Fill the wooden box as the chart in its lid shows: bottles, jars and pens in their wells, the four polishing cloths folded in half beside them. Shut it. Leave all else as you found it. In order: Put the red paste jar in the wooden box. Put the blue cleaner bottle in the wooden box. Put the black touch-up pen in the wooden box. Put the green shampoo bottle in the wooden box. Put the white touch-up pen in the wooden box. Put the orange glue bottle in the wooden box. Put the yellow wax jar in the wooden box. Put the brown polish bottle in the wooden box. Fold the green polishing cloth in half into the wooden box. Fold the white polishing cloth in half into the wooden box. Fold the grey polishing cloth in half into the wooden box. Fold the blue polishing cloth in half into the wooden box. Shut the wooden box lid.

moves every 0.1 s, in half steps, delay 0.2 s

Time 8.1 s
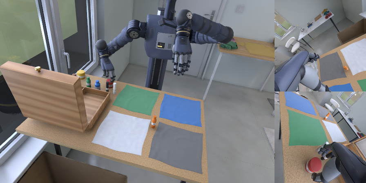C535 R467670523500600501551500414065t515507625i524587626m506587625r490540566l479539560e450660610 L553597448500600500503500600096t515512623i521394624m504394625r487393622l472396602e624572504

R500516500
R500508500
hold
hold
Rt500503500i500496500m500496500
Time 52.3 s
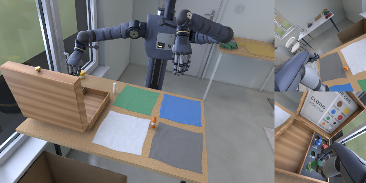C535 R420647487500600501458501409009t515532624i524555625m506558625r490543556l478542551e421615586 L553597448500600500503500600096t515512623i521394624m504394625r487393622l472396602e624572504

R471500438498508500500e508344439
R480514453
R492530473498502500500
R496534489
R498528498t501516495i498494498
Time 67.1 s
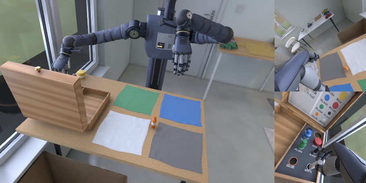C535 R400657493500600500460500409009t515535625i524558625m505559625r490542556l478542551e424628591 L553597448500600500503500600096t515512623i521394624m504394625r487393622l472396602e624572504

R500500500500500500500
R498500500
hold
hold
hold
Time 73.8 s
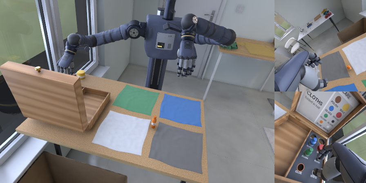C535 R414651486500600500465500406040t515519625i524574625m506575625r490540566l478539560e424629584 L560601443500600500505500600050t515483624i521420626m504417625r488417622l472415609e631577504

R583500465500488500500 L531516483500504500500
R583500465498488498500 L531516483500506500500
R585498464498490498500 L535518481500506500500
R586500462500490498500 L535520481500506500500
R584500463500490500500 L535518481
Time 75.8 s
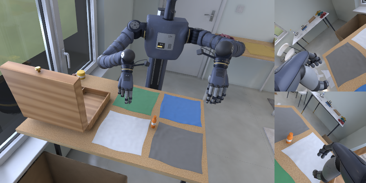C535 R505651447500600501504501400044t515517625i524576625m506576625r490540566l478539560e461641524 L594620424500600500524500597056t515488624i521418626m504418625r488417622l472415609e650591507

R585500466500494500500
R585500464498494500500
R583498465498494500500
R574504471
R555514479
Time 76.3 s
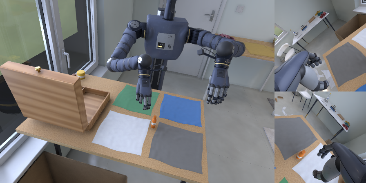C535 R528651437500600500509501400044t515517625i524576625m506576625r490540566l478539560e479638514 L594620424500600500524500597056t515488624i521418626m504418625r488417622l472415609e650591507

R532524487498498498500
R511526496 L498500500
R502522500
R498510500500500500500
hold
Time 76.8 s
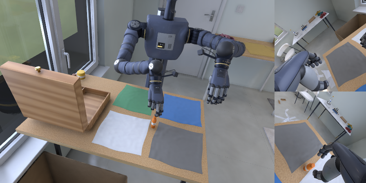C535 R538656433500600500511500401044t515517625i524576625m506576625r490540566l478539560e486639512 L594620424500600500524500597056t515488624i521418626m504418625r488417622l472415609e650591507

hold
hold
R500508500t500504500m500499500
R500520500t500508499i499497500m500497499r500500498l501500498
R502536502t500503500i500499501m500499500r501500500l501500500
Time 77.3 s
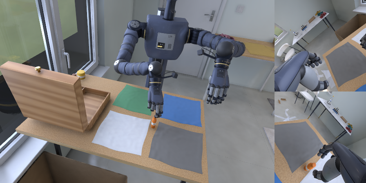C535 R538657433500600500511500401043t515518625i524576625m506576625r490540566l478539560e486639513 L594620424500600500524500597056t515488624i521418626m504418625r488417622l472415609e650591507

R502546502t500498500i500499500m500499500r500500501
R500548500r500500501
R500544500
R500532500
R500522502
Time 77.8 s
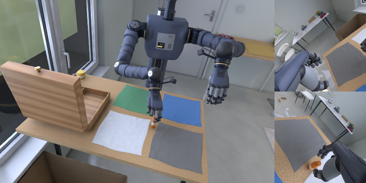C535 R538667433500600500511500401040t515520624i524574625m506574625r490540566l479539560e486644515 L594620424500600500524500597056t515488624i521418626m504418625r488417622l472415609e650591507

hold
hold
R500500500t500505500i500497500m500496500
Rt500512500i500489500m500488500
Rt500512500i500489500
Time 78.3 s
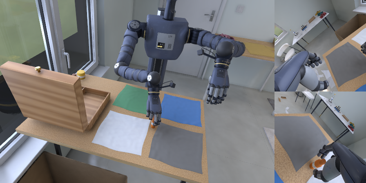C535 R538671433500600500511500401040t515519624i524574625m506574625r490540566l479539560e486645516 L594620424500600500524500597056t515488624i521418626m504418625r488417622l472415609e650591507

Rt500512500i500489500m500488500
Rt500502499i499500500m500499500
Rt501507497i499499499m500497498r500500498l500500498
Rt501514495i499497498m499495496r500500497l500500497
Rt501515495i499494498m499493496r500500497l501500497
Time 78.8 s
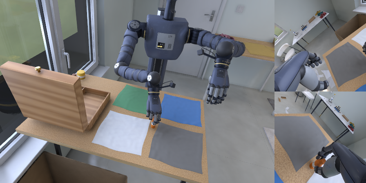C535 R539671433500600500511500401019t515529625i523563625m507564626r490540566l479539560e486645516 L594620424500600500524500597056t515488624i521418626m504418625r488417622l472415609e650591507

Rt501515496i499493498m499491497r500500497l501501497
Rr500500497
Rt500509498i500496499m500494498r500500497l500500498
Rr500500497l500500498
Rt499509497l500500498
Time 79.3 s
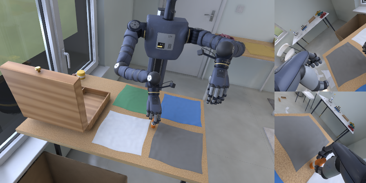C535 R539672433500600500511500401016t516532624i523563625m506563625r490540561l479540555e486645516 L594620424500600500524500597056t515488624i521418626m504418625r488417622l472415609e650591507

R500496500r500501497l500501498
R500486500
R500474500
R500456500r499501499l500501499e495476487
R498442500
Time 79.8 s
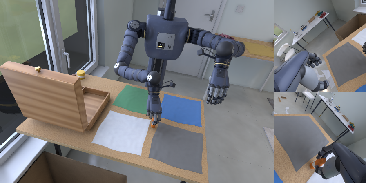C535 R538669433500600500511500401017t515531624i523563625m506564625r490541557l479540552e486644516 L594620424500600500524500597056t515488624i521418626m504418625r488417622l472415609e650591507

R493436504
R487438507r500501499l500501499
R472450512500502500500
R457470519500506500500
R442484526500508500500
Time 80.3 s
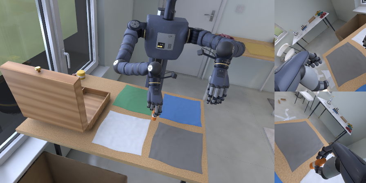C535 R537654434500600500511500401017t515531624i523563625m506564625r490542556l478542551e483638513 L594620424500600500524500597056t515488624i521418626m504418625r488417622l472415609e650591507

R433496532502508500500
R429500533502508500500
R431500532500510500500t500511497m500493498r500501500
R429500533500510500500t500512497i499496499
R429500533502508502500i499495499m500493497
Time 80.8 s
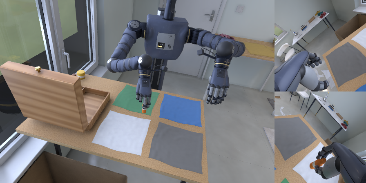C535 R520652441500600500503500400017t515531624i523563625m506564625r490543556l478542551e469641520 L594620424500600500524500597056t515488624i521418626m504418625r488417622l472415609e650591507

R429498531502508502500m500492497
R431500530500508500500e446500537
R429500533500508500500
R429498533500508500500
R429500533502510500500
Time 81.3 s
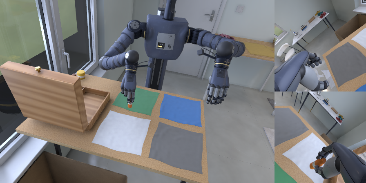C535 R500652450500600500495500400017t515531624i523562625m506563625r490543556l478542551e455642530 L594620424500600500524500597056t515488624i521418626m504418625r488417622l472415609e650591507

R431500532502510500500
R431500530500508500500
R429500531500508500500
R429500533500508502500
R429500533500510502500
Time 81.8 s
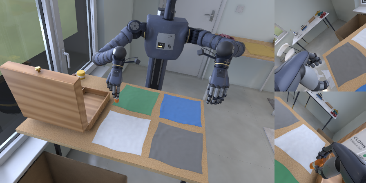C535 R481652459500600500487500401017t515531624i523562625m506563625r490543556l478542551e443641543 L594620424500600500524500597056t515488624i521418626m504418625r488417622l472415609e650591507

R429498533500510500500
R429498533502508500500t499513496
R429500533502508500500
R429500533500510500500
R431500532500508500500
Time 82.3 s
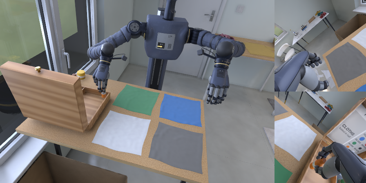C535 R462651468500600500478500402017t514531624i523562625m506563625r490543556l478542551e432637558 L594620424500600500524500597056t515488624i521418626m504418625r488417622l472415609e650591507

R431500532500508500500
R429500533500510500500e470456561
R429500533500510500500e473454560
R429498533500508502500e481462555
R429498533500508502500e490480549
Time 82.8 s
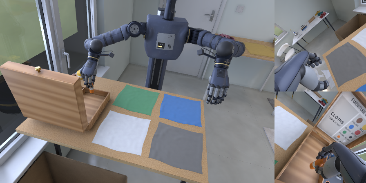C535 R442652477500600500470500405017t514531624i523562625m506563625r490543556l478542551e424627575 L594620424500600500524500597056t515488624i521418626m504418625r488417622l472415609e650591507

R429500531500508500500
R431502530502510500500
R435506530502510500500t501514496i500495498m500491496
R442512528500508502500t501515495i500494498
R463528518
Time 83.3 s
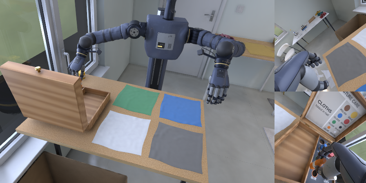C535 R423652485500600500462500407017t514531624i523562625m506563625r490543556l478542551e424628585 L594620424500600500524500597056t515488624i521418626m504418625r488417622l472415609e650591507

R485540507i499495499
R496536503
R500526500
R502512500
hold
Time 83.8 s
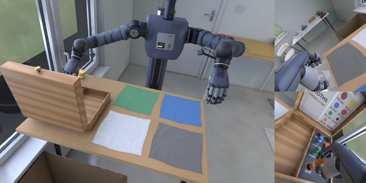C535 R417660489500600500460500408016t514531624i524562625m507564625r490543556l478542551e426634588 L594620424500600500524500597056t515488624i521418626m504418625r488417622l472415609e650591507

hold
hold
R500502500
R500506500
R502508500
R502508498
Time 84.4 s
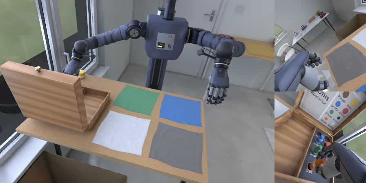C535 R417661488499600500460500408016t514531624i524562625m507564625r490543556l478542551e426634588 L594620424500600500524500597056t515488624i521418626m504418625r488417622l472415609e650591507

R502508498t502515496m499490496
R502510500
R502512502
R500512502
R500510500
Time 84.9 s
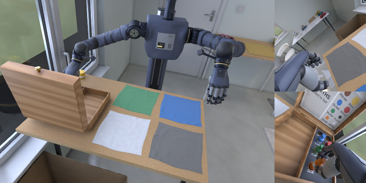C535 R417664488500600500460500408016t515531624i524562625m506563625r490543556l478542551e427635589 L594620424500600500524500597056t515488624i521418626m504418625r488417622l472415609e650591507

R500510500
R500510500t500510497i499497499m500493497
R500510500
R500510500
R500510500
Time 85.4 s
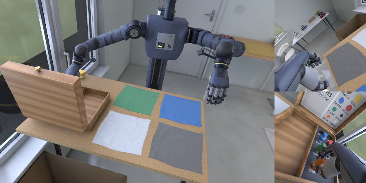C535 R417667488499600500460500408017t515531624i523562625m506563625r490543556l478542551e428637589 L594620424500600500524500597056t515488624i521418626m504418625r488417622l472415609e650591507

R500512500
R500512500
R500508500
Rt500511497i500496499
Rt500513496m500492497
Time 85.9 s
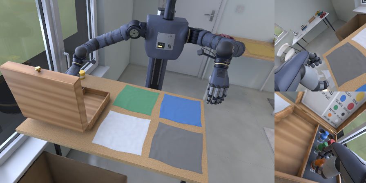C535 R417670488499600500460500408017t515531624i524562625m506563625r490543556l478542551e428638589 L594620424500600500524500597056t515488624i521418626m504418625r488417622l472415609e650591507

Rt501515495i499495498
Rt501516495i499495498m500491496
R500500500
hold
hold
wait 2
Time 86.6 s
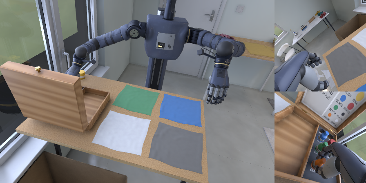C535 R417670488499600500460500408016t515531624i523562624m506563625r490543556l478542551e428638589 L594620424500600500524500597056t515488624i521418626m504418625r488417622l472415609e650591507

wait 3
Rt500511497i499496499m499494498
Rt500503499i500499499m500498499
Rt500499500i500501500m500501500
Rt500498500i500502500m501502500
Rt500497500i500504500m500503500
Rt500496500i500505500m500505500
Rt500493500i500507501m500507500r500500503l500500503
Rt500495500r500498506l501498505
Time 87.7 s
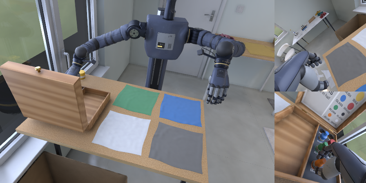C535 R417670488499600500460500408025t515527624i524566624m507567625r490543556l478542551e428638589 L594620424500600500524500597056t515488624i521418626m504418625r488417622l472415609e650591507

Ri500504500r500496505l501497506
Ri500502500r500498505l500499503
Rr500499505l500500502
Rr500501503l500500502
Rr500500502
